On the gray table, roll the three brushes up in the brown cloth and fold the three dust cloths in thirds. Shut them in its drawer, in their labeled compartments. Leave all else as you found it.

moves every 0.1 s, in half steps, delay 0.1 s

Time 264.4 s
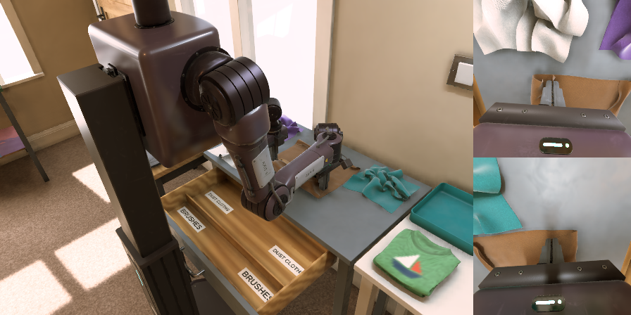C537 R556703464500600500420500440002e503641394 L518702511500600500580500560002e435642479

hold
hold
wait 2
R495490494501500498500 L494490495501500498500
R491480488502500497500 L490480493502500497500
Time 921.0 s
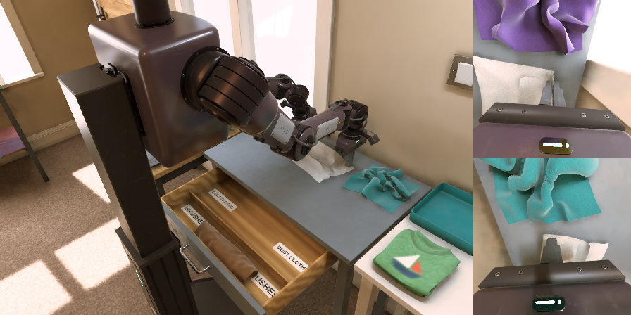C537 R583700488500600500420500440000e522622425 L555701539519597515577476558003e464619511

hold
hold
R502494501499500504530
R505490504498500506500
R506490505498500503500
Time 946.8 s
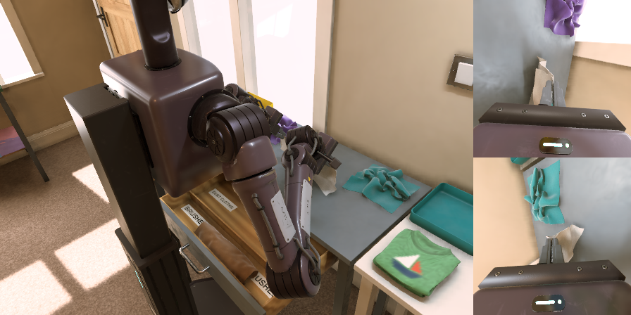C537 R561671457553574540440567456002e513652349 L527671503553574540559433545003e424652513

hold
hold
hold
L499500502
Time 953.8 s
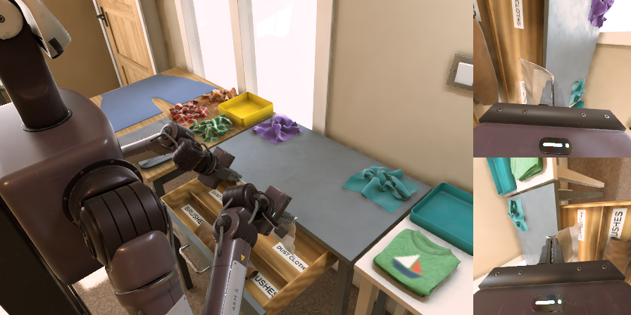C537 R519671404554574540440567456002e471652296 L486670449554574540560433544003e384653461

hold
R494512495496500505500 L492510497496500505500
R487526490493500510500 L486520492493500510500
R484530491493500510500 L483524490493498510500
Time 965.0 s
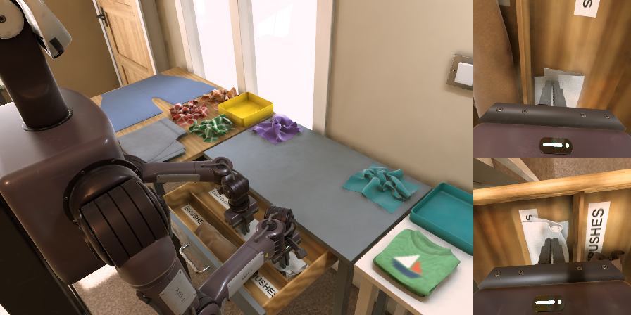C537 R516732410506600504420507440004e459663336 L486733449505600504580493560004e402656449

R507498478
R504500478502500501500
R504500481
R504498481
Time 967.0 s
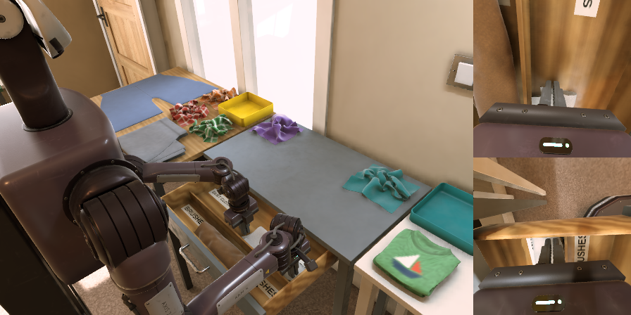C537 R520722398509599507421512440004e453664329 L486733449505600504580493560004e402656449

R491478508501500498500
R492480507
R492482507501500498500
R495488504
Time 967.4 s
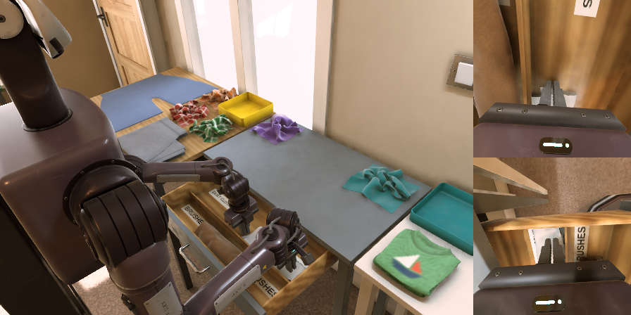C537 R519718399510599508421513440004e452664329 L486732449505600504580493560004e402656449

hold
hold
hold
R489484512502500497526 L496472499501500498526
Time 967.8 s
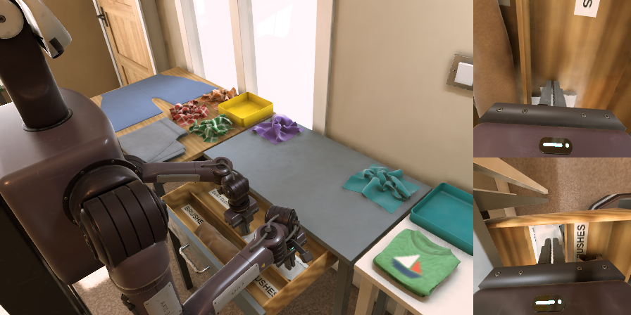C537 R518717400511599508421514440004e452664329 L486733449505600504580493560004e402656449

R482468524504500495500 L494446501501500496500
R480464527 L489438504502500494500
R481468526502500497500 L484440508505500494500
R481470526502500497500 L483442510506500495500e487516458
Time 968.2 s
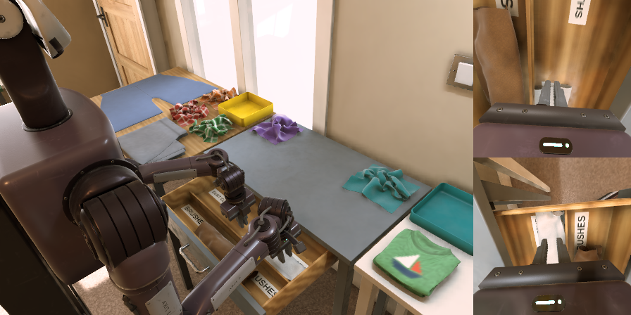C537 R515711405513599510421517441025e452664329 L485722450509599506579489560014e400657446

R482472524502500497500 L484444511506500495500e490520433
R482472524 L483444510505500494500e493518422
R482472524502500497500 L483442510505500494500e496514422
R482468527 L482442511506500495500e497508428
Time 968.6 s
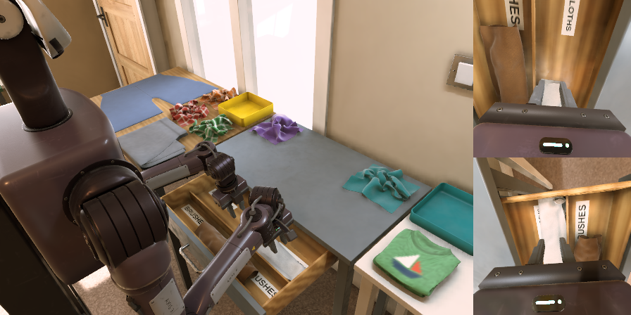C537 R511704411516598512422520441030e454664330 L481708453515598510578482559030e396662429

R483472522501500498500 L483448510505500496500e496502442
R488484516 L488468506
L494488501501500498500
hold
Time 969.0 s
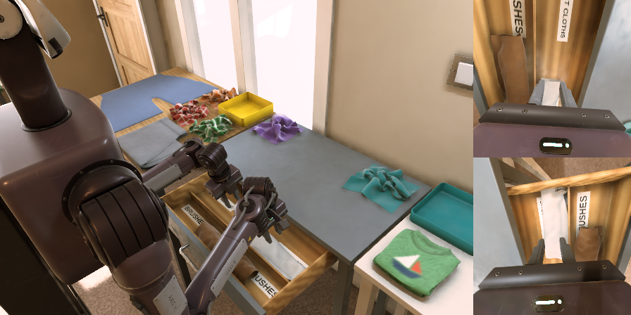C537 R509700414517598512422521441030e455664331 L478700454517598512578479559030e396663420

hold
R505516486499500502496 L510518490498500503500
R514534475496500505500 L519538482496500505500
R517542470495500506500 L521544478497500508500e500498547
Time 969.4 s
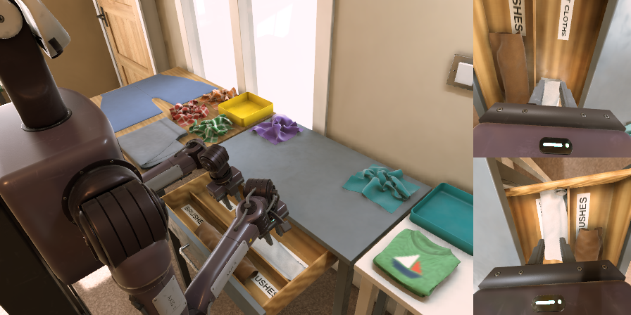C537 R510703413516598511422519441030e454664331 L480703453516598511578481559030e396663422

R519542472496500505500 L521544478495500506500
R517542470496500505496 L521544476495500506500
R517542470495500506500 L521544476495500506500
R516540472495500506496 L522542477495500504500
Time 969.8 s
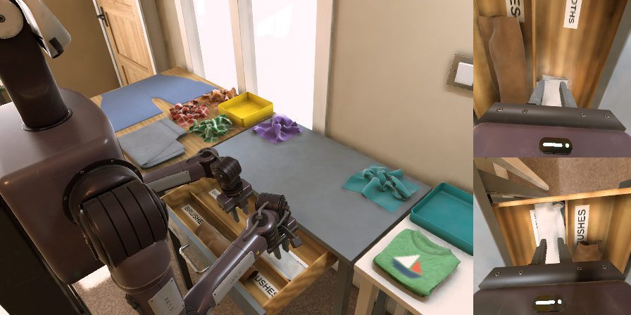C537 R514713407511599508421514440022e453664331 L485714448510599508579487560030e397662431

R515540474495500506500 L521542478495500504500
R511538478495500506496 L519540484495500506500
R506536485495500506500 L517538490495500506500
R506536489495500506496 L519536492495500506500
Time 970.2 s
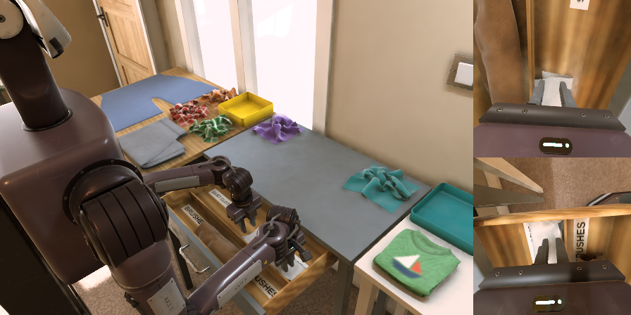C537 R517723401505600504420506440014e454664333 L490724444504600504580494560030e404659437

R504536491495500506500 L516536492495500506500
R503532492496500505497 L509532494495500504500
R500526497498500503500 L501524498496500502500
R498514499 L497512500
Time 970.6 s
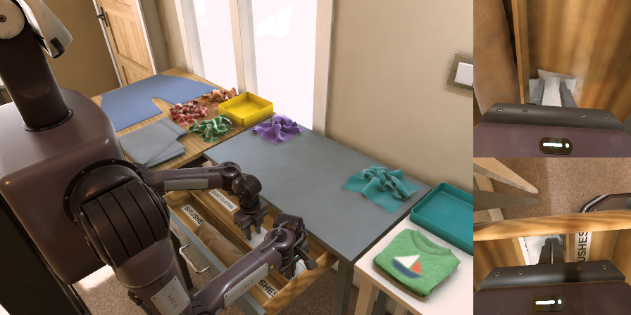C537 R518730400500600501420501440003e457663334 L493732443500600501580499561030e409657439

hold
L498500499500500500500
hold
R498500499
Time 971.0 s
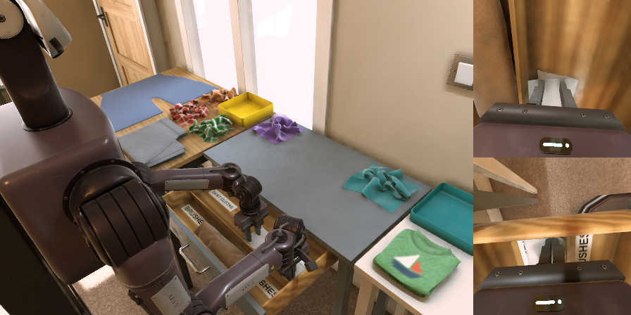C537 R518731400500600501420501440003e457663334 L493733443500600500580500560030e410656439

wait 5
L497500500
hold
L498500499
L498500499
L498500499
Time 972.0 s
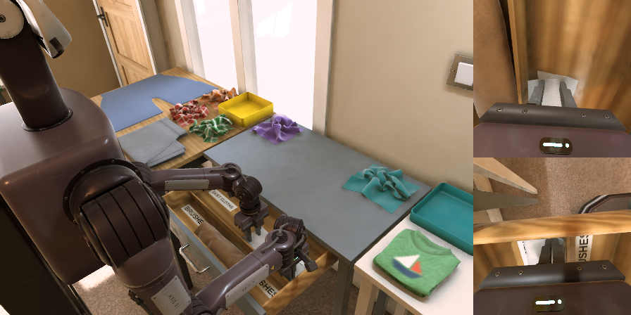C537 R518731400500600501420501440003e457663334 L493733443500600500580500560030e410656439

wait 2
L497500500
L492500507
L489500512
L486500515
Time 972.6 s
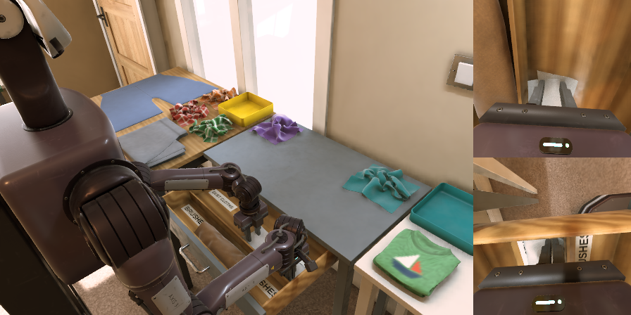C537 R518731400500600501420501440003e457663334 L492733444500600500580500560030e409656439

L488500516
L488500516
L486500515
L486500515
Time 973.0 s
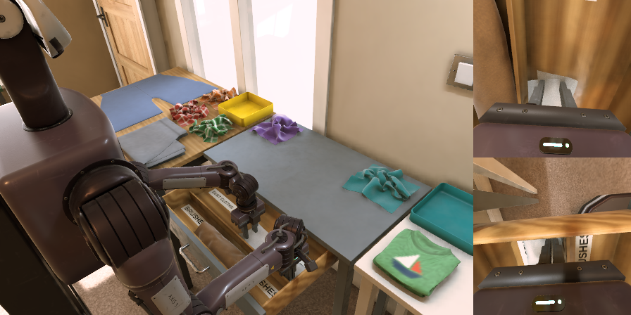C537 R518731400500600501420501440003e457663334 L490733448500600500580500560030e407657441

L488500516
L488500516
L486500515499500502500
hold
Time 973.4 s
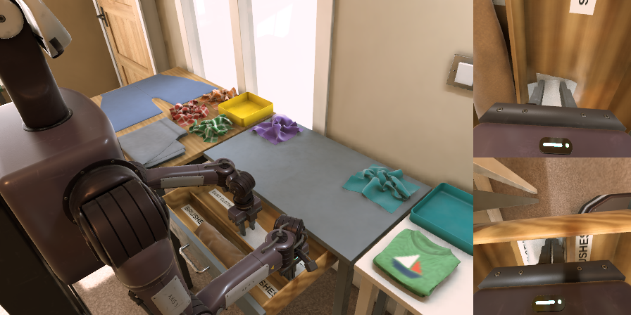C537 R518731400500600501420501440003e457663334 L487733451500600500580500561030e406657442

L496500502
hold
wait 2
R504500491497500500500
R510500483
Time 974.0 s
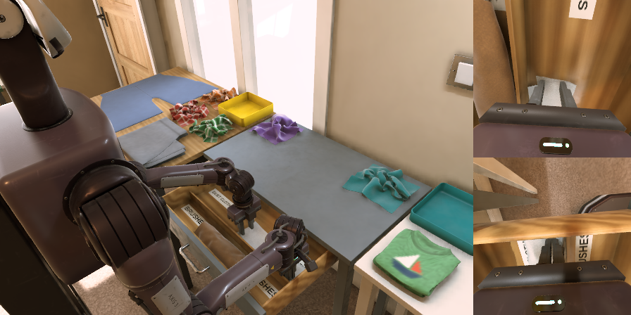C537 R519731399500600500420500440003e457663334 L487733451500600500580501560030e406657442

R514498478
R513498480 L498500499
R507490488
R501482496501500496500
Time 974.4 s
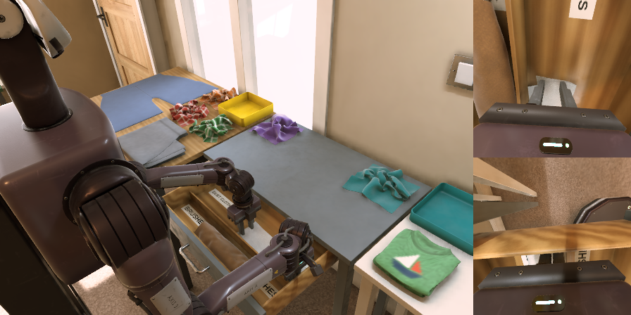C537 R521731395500600500420500440003e457663334 L487733451500600500580501560030e406657442

R500478500
R500478500502500497500
R494476508504498495500
R489474514504500495500
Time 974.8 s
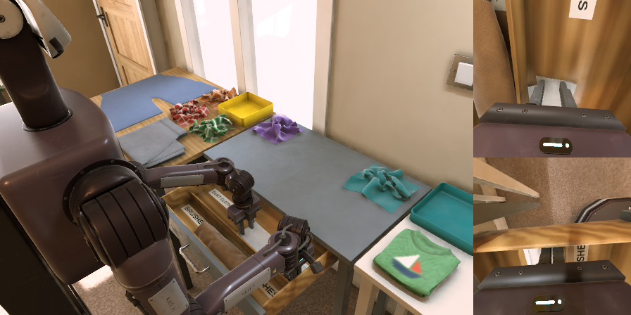C537 R521726395503600501420503440003e456663333 L487733451499600500580501560030e406657442

R488472516504500495500
R487472518504500495500
R485472516504500495500
R486474515504500495500
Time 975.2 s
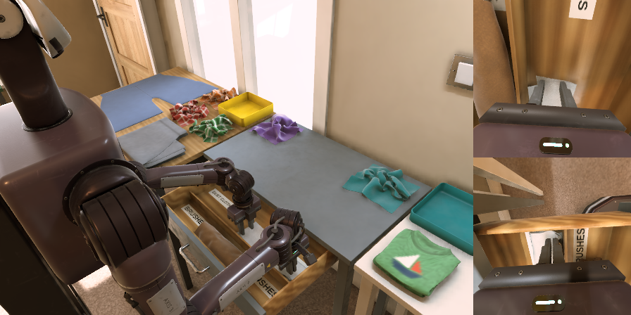C537 R519721399507600504421508440003e454664332 L487733451499600500580501560030e406657442

R486476515502500497500
R488478516502500497500
R487480518
R488480516502500497500
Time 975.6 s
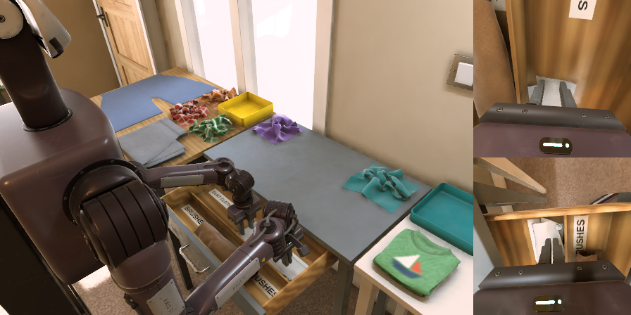C537 R516715403510599506421511440003e453664331 L487733451499600500580501560030e406657442

R488478516
R486480515502500497500
R488480516
R489482514501500498500
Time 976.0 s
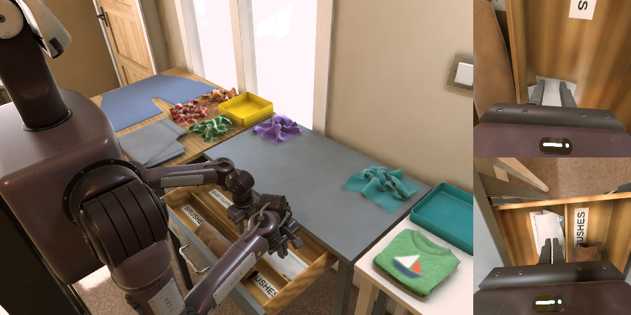C537 R514711407512599508421514440003e453664331 L487733451499600500580501560030e406657442

R493486510
hold
hold
R498500499
R498500499501500498500 L498498499
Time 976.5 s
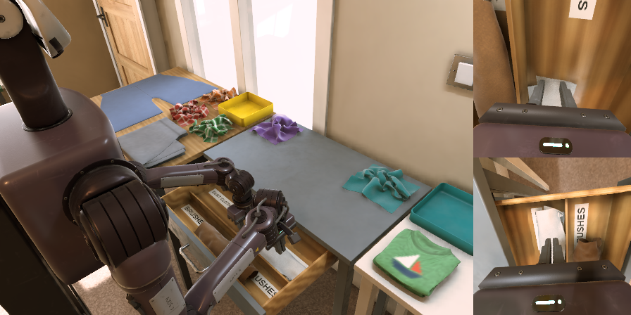C537 R513709408512599508421515440003e453664331 L487733451500600500580501560030e406657442

R498494503503500500500 L498486499501500498500
R496488509503500500500 L497470498
R494484515 L494454498504500495500
R491484518502500497500 L491446498507500490500
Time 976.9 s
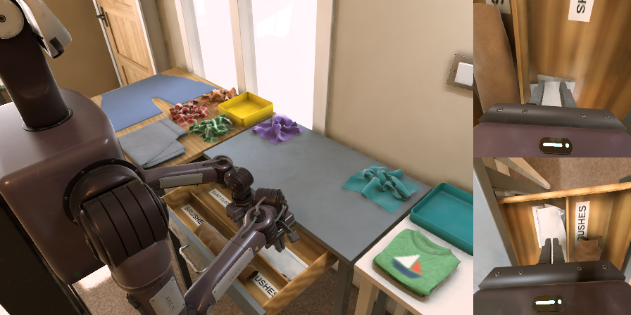C537 R512707410513599510421516440003e453664332 L487727451502600501580498560030e404659439

R488482519 L487444498508500489500
R488480519 L486442499508500489500
R490482520 L489444504506500492500
R491484518 L487446510504500495500
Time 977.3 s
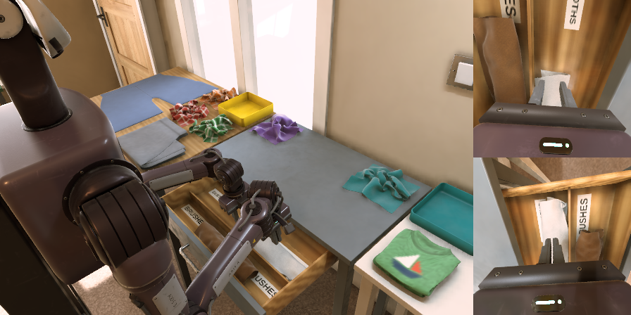C537 R510704414514598511422518441003e455664333 L484716451509599506579489560030e398661435

R490484517 L488448513504500495500
R491484516 L488448513505500496500
R491484516 L486446512505500496500e506502452
R489484514e509500504 L486450512e505500456
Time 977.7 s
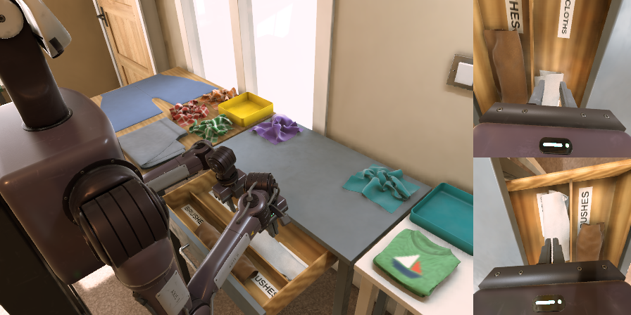C537 R509701418514598511421517441003e456663336 L482705454513599509579484560030e399662425

R494490508501500498500e507498500 L490470507501500498500e507498478
R499496502e502498501 Le504498498
Re500500503
hold
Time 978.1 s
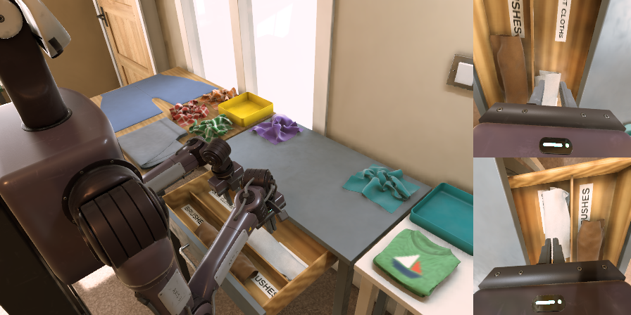C537 R508699420514598511422518441003e457663336 L480700456514598510579483559030e399662419

L498498499
L498496499
R498490499e502490501 L498490499e502490504
R498474499e502476501 L498474499e501476506
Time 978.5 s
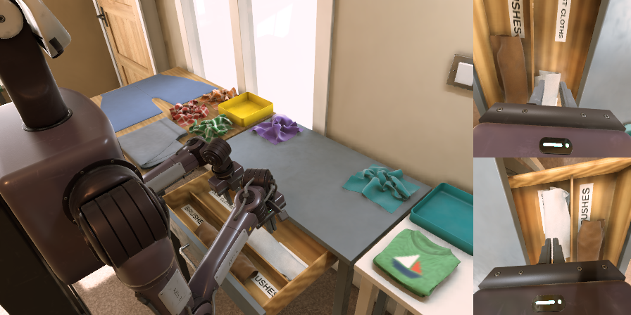C537 R508699420514598511422518441003e457663336 L480699456514599510579483559030e399662419

R498460499e500462503 L498460499e502462504
R498450499e501458506 L498450499e507456498
R498448499e501458506 L498448499e508456496
R498450499e501458506 L498450499e507458498
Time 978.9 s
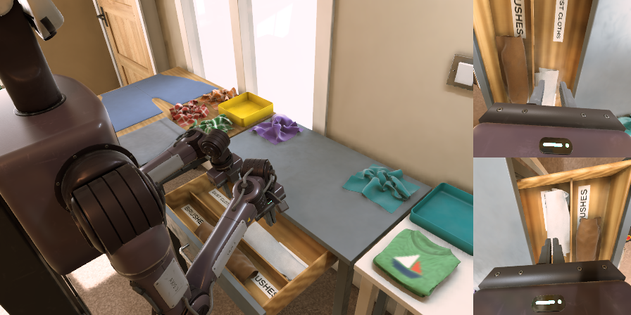C537 R508690420514598511422518441003e457656337 L480690456514599510579483559030e400655418

R498458499e502458504 L498456499e502458504
R498460499e502458501 L498460499e501458506
R498464499e502458501 L498464499e500460510
R498474499e503462500 L498472499e495464516
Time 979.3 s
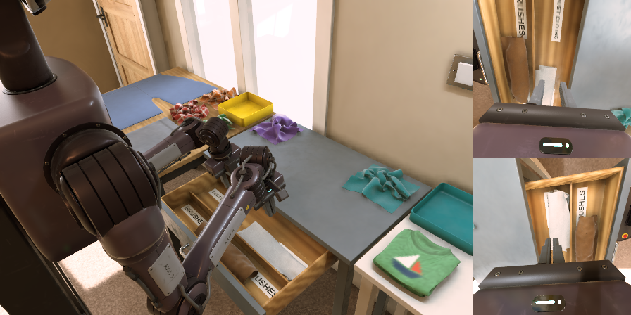C537 R508679420514598511422518441003e457645337 L480680456514599510579483559030e400643418

R498488499e503478500 Le496480515
Re502496501 L497498500
hold
hold
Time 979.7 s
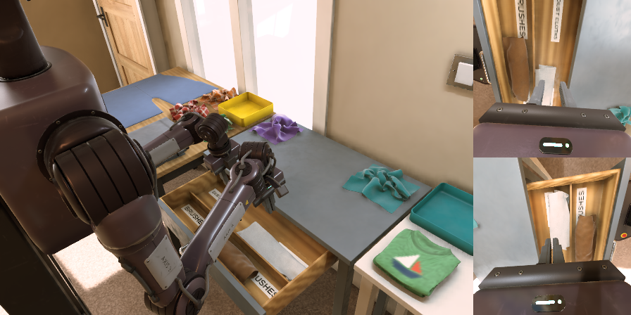C537 R508678420514598511422518441003e457642336 L480678456514599510579483559030e399641419

hold
hold
hold
Le486502512
hold
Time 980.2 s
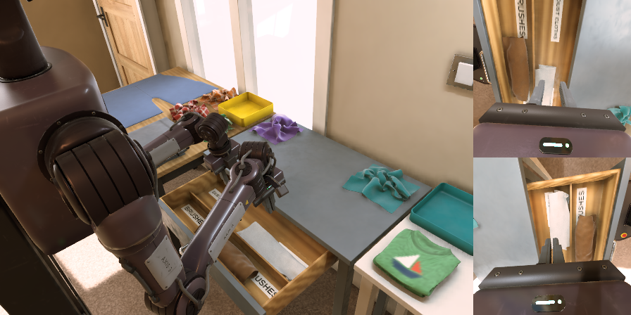C537 R508678420514598511422518441003e457642336 L480678456514598510579483559030e399641419

hold
hold
hold
B504498500
